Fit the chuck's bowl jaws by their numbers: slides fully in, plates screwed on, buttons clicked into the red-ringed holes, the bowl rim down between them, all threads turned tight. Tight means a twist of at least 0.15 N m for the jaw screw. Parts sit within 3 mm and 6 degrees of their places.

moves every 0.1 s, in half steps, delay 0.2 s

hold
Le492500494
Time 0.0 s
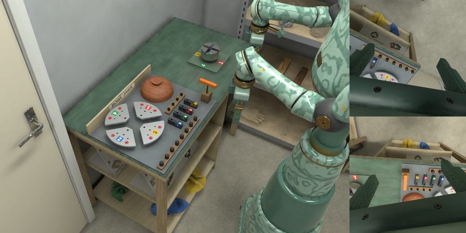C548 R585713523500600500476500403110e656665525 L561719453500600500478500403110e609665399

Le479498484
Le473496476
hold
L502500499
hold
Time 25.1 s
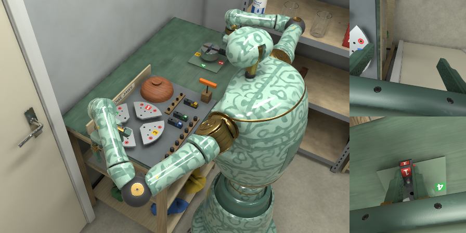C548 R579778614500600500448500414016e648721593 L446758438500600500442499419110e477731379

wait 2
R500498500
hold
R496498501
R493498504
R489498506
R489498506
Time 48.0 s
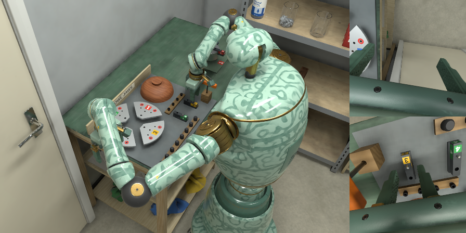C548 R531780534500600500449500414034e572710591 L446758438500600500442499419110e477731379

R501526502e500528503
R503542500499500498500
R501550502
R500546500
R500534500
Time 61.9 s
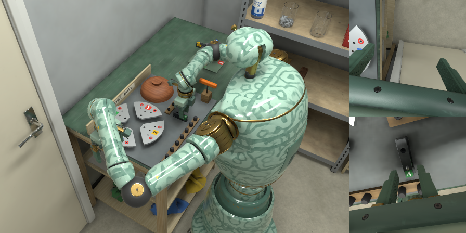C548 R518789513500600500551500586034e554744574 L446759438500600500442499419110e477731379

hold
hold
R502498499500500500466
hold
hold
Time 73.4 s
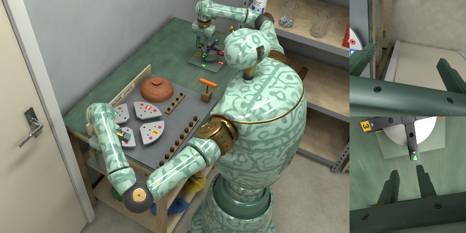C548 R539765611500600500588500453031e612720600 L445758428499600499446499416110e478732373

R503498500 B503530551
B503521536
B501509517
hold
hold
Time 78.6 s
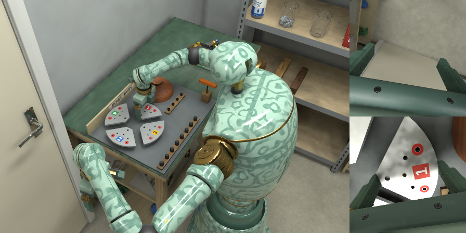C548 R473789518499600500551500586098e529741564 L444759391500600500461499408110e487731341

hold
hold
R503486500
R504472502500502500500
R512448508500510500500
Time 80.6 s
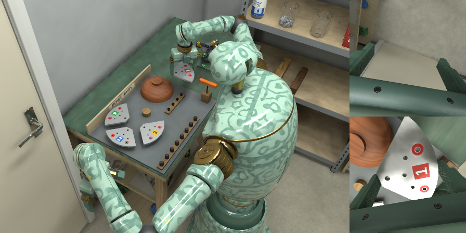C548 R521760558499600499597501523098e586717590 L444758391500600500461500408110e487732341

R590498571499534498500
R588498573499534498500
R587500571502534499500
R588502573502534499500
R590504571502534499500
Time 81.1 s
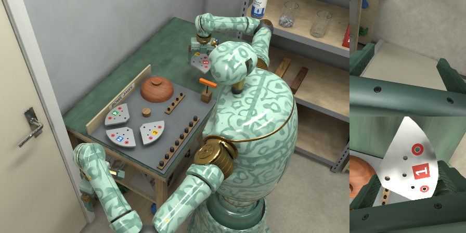C548 R543760576499600499600501493098e614721584 L444758391500600500461500408110e487732341

R590506571502534499500
R588508570502534499500e565512457
R586510569499534498500e555514460
R580510566500532500500e542514466
R571510558502528499500
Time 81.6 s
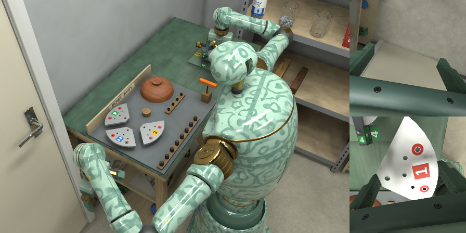C548 R563762593499600500594501466098e630723575 L444758391500600500461500408110e487731341

R553506539502520499500
R533504525502512499500
R516502513500506500500
hold
hold
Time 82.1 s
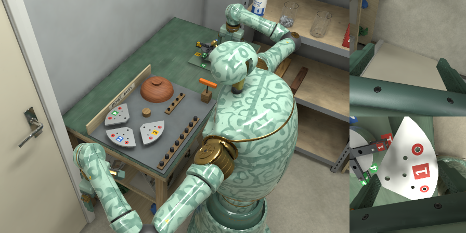C548 R577764604499600500586501449098e638725569 L444758391500600500461499408110e487731341

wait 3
R499498498
hold
hold
R500498500
hold
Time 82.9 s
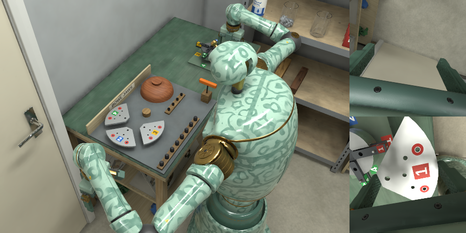C548 R577764604499600500586501449098e638725569 L444758391500600500461499408110e487731341

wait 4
R498500510
R491504523
R482510544
R476514559502500499500
R474518560
R481522549
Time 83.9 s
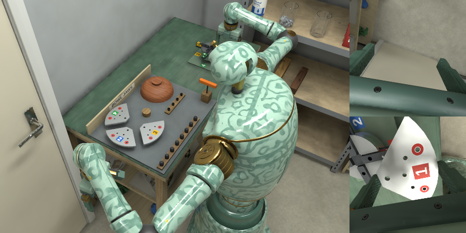C548 R574766611499600499586500449098e635725571 L444758391500600500461499408110e487731341

R489524530e481512515
R496522514e491510505
R498512504
hold
hold
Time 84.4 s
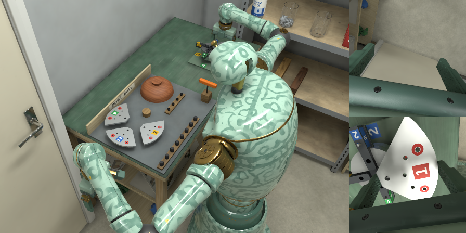C548 R570772620500600500586500449098e628726577 L444758391500600500461499408110e487731341

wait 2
R502502499
R502508499
R502510499
R500510500
R500510500
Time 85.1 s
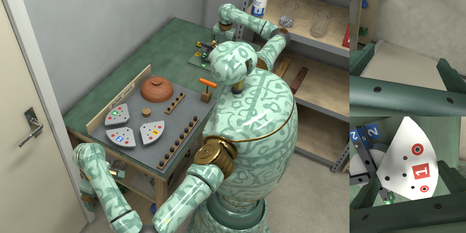C548 R570773620499600500586501448098e628726576 L444758391500600500461499408110e487731341

hold
hold
R502502499500500500510
R502502499499500498509
hold
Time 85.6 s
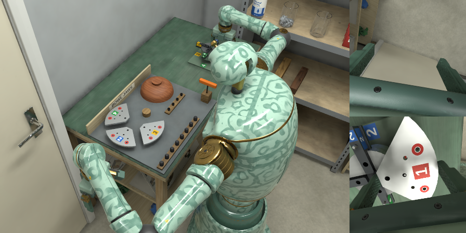C548 R570775620499600500586501448098e628726576 L444758391500600500461499408110e487731341

R500500500500500500500
R500498500
R502488499
R500476497
R487458485500494500500
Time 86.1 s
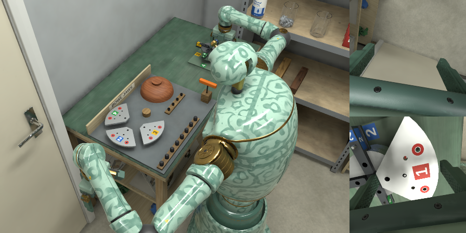C548 R570775620499600500586501448107e628726576 L444758391500600500461499408110e487732341

R469444466500486500500
R451442444500480500500
R439448429500476500500
R431462422499472498500
R426474416499472498500
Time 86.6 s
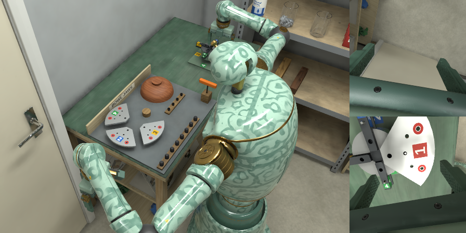C548 R565765613499600500590501456107e626724578 L444758391500600499461499408110e487731341

R423486413500472500500
R425492412498472501500
R425496412498472501500
R425498412497472500500
R423500413498472501500
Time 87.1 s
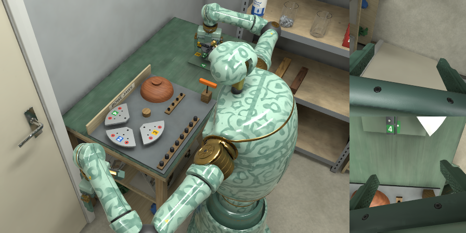C548 R546758592500600501598500479107e616721583 L444758391500600499461499408110e487731341

R423500413498472501500e413488523
R426500413500472500500e406482518
R426498413500472500500
R423500413498474501500
R423498413498474501500
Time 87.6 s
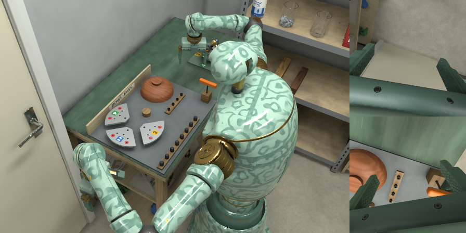C548 R525758567500600501600500507107e589717590 L444759391500600499461499408110e487732341

R425498412498474501500
R425500414498472501500
R423502413498472501500
R423506413498472501500
R425508414501472502500
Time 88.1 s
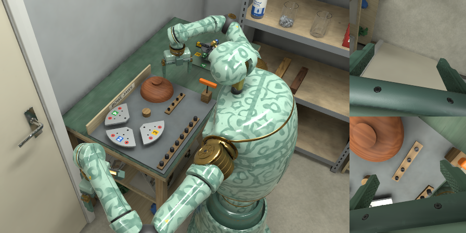C548 R505758544500600500595499531107e559714585 L444758391500600499461499408110e487732341

R425514414500472503500
R425518414498472501500
R425522414498472501500
R426526416498474501500
R426530416500474503500
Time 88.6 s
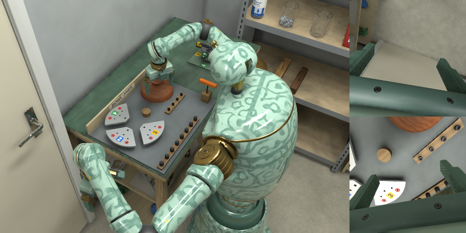C548 R488761524501600500586499551107e538716574 L444758391500600499461499408110e487732341

R427530418500472503500
R427530418500472503500
R426530416500472503500
R424530417500472503500
R429528423500474503500
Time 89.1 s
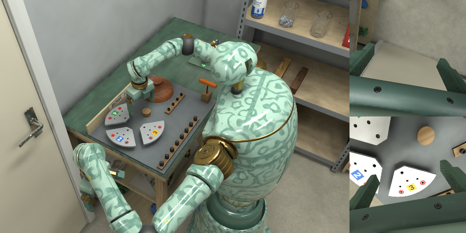C548 R469769502501600500571499571107e518722554 L444759391500600499461499408110e487732341

R437526430500478503500
R451520447500482503500
R466512465500488503500
R483506486
hold
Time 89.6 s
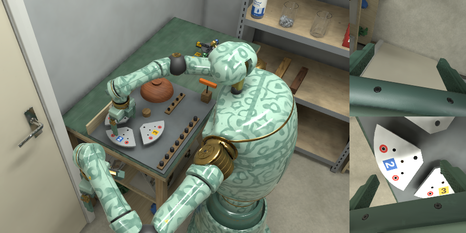C548 R453776482501600500554500584107e508728528 L444759391500600499461499408110e487732341

R500500503500500500500
hold
hold
R500512500
R500526500
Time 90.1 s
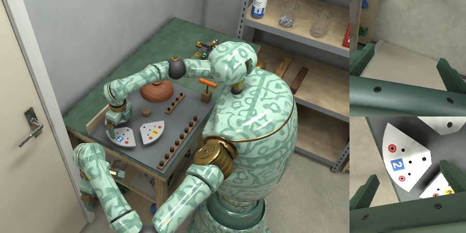C548 R451777480501600500552500586107e507729524 L444759391500600500461499408110e487732341

R500544500
R501552502498500501500
R503548500
R503534500
R502516499
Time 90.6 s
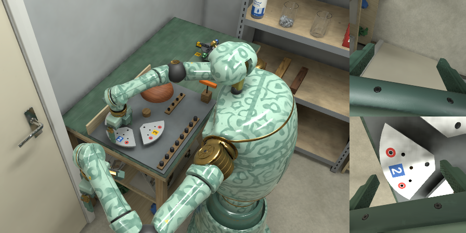C548 R451786480500600499552500586107e508736524 L444759391500600500461499408110e487732341

hold
hold
R501500502500500500460
R501500502500500500460
R500498500500500500460
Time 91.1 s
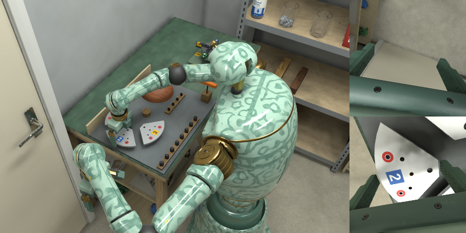C548 R451789480500600499552501586107e508737524 L444758391500600500461499408110e487732341

R502498499500500500490
R502498499501500502490
R502498499500500500490
hold
hold
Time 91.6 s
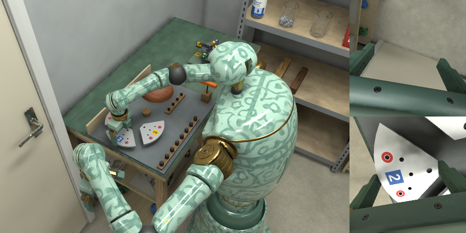C548 R451789480500600500552500586098e508737524 L444759391500600500461499408110e487732341

R501498502
hold
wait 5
R503498500
hold
hold
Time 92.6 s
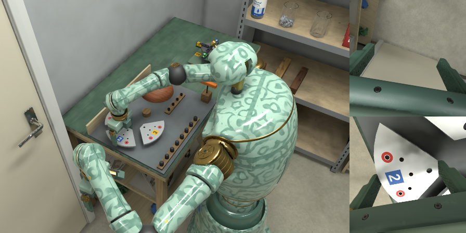C548 R451789480500600499552500586098e508737524 L444759391500600500461499408110e487732341

hold
R500486500
R504472505500502500500
R520458525501514502500
R538452549500528500500
R551452572500540500500
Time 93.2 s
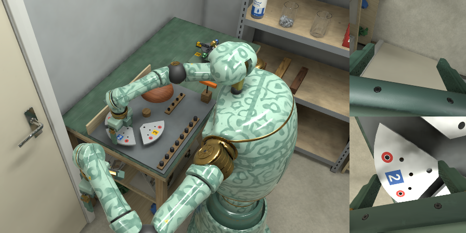C548 R451786481500600499553501585098e508736525 L444759391500600500461500408110e487732341

R557454582499546498500
R563456586499548498500
R564456587500550497500
R565460589500550497500
R564464590500550497500
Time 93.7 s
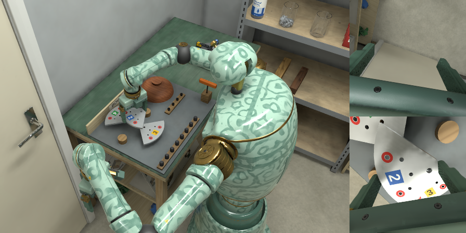C548 R465775500499600499580501560098e516728548 L444759391500600500461500408110e487732341

R565470592500550500500
R568476592500550500500
R568482592500550497500
R566488593500550497500
R566494593502550499500
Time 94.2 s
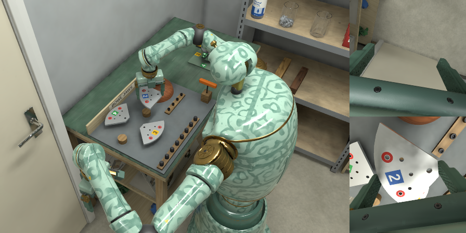C548 R481767524499600499598501520098e533718571 L444759391500600500461500408110e487732341

R569496593500550500500
R569498593500550500500
R569498593499550498500
R567498595500550497500
R567498595502550499500
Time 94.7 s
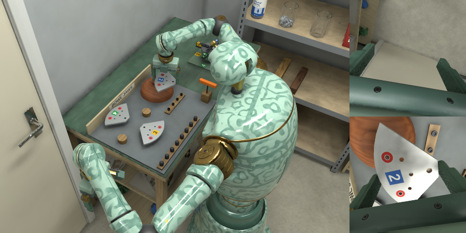C548 R500766550499600499596501471098e563716587 L444758391500600500461500408110e487732341

R567498595502550499500
R569498593500548500500
R567498595500548500500
R566498593502550499500
R566496593502550499500
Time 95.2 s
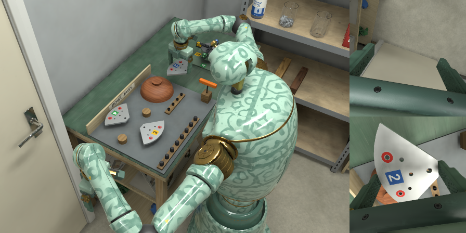C548 R515766572499600499578500437098e583717590 L444758391500600500461500408110e487732341

R569494593502550499500
R569490593500550500500
R566490593500548500500
R566488593502548499500
R566488593502550499500
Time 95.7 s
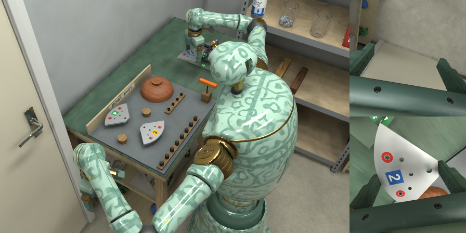C548 R532765596499600499543499410098e602720588 L444758391500600500461500408110e487732341

R568486592503550500500
R568488592502548499500
R566486593502548499500
R566486593502550499500
R566486593503550500500
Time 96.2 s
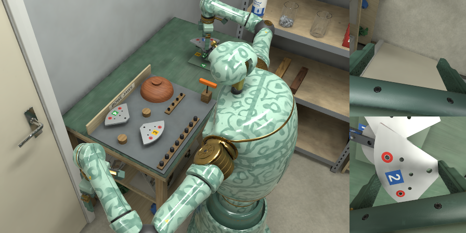C548 R549762620500600499501499400098e610721585 L444758391500600500461499408110e487732341

R565486592503548500500
R560486585502544499500
R554488575502540499500
R540490555502530499500
R526494535502520499500
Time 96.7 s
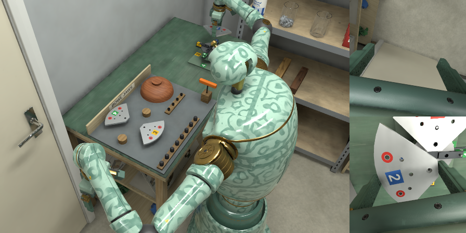C548 R565759643500600499460499409098e608720586 L444758391500600500461499408110e487732341

R511496517
hold
hold
R502498499
hold
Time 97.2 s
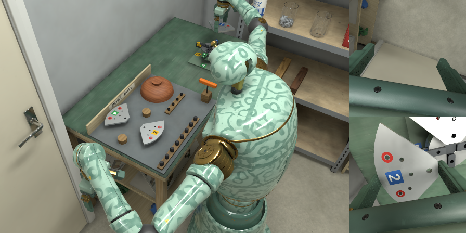C548 R569759650500600500449500414098e603719588 L444758391500600499461499408110e487732341

hold
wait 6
R496506493
R491514486
R485528476
R481538467
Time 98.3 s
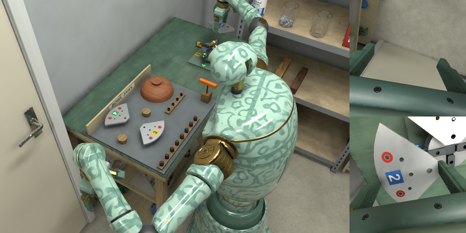C548 R569760648500600500449500414098e604720587 L444758391500600499461499408110e487732341

R485544469
R488540476500500503500
R494532487
R498522494
R500512497
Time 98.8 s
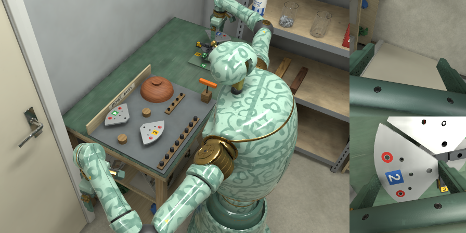C548 R565771642499600500449500414098e610721586 L444758391500600499461499408110e487732341

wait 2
R500496500
hold
R500502500
R500508500
R500510500
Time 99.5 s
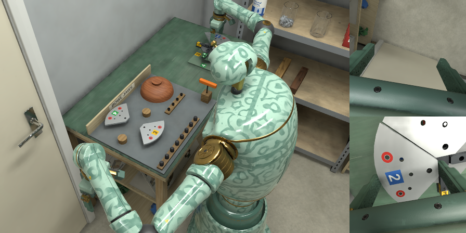C548 R565772642499600500449500414098e610722585 L444758391500600499461499408110e487732341

R500508500
R502508499
R502506499
hold
hold
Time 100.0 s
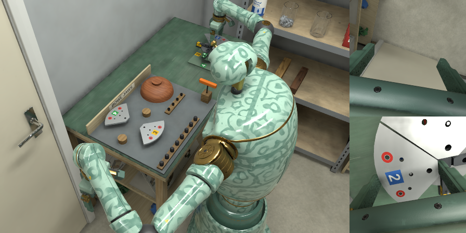C548 R565775642499600500449500414098e610722586 L444758391500600499461499408110e487732341

R500498500
hold
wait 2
R502498499500500500510
R502500499500500500509
hold
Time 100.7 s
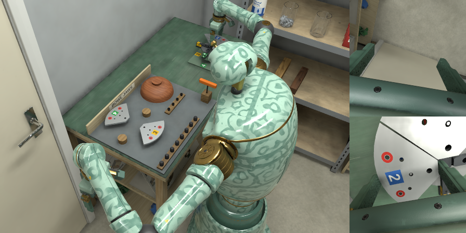C548 R565775642499600500449500414098e610722586 L444758391500600500461499408110e487732341

R500492500
R500480500
R493462485500496500500
R482446463500488500500
R468440439500480500500
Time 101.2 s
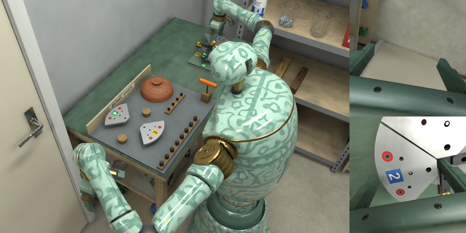C548 R565773642499600500449500414107e610722586 L444758391500600499461499408110e487732341

R455444420500474500500
R449458407499472498500
R446472400499470498500
R443486396499470498500
R443494396498470501500
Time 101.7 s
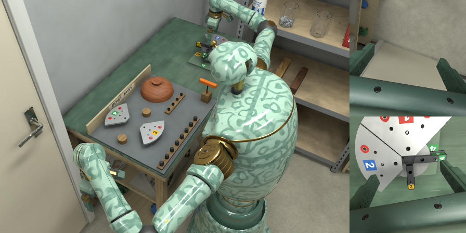C548 R556760626499600501465500406107e613721584 L444758391500600499461499408110e487732341

R442498395498470501500
R442498395497470500500
R442500395497470500500
R442500395497470500500
R442500395497470500500
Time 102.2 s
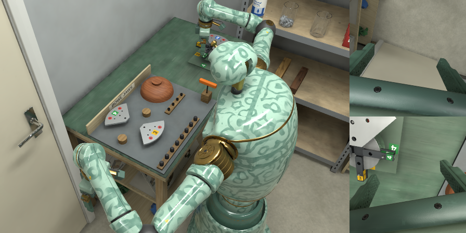C548 R541758599500600501491501400107e610720585 L444758391500600499461499408110e487732341

R442500395498470501500e433494516
R442500395498470501500e429490514
R444500394500470500500
R444502394499470498500
R442502395497470500500
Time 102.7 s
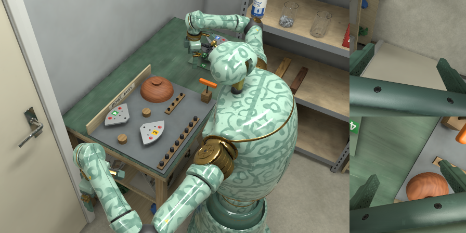C548 R525758570499600501520501402107e591719590 L444759391500600499461499408110e487732341

R443506396498470501500
R443510396498470501500
R443516396498470501500
R443520396498472501500
R445526398500472500500
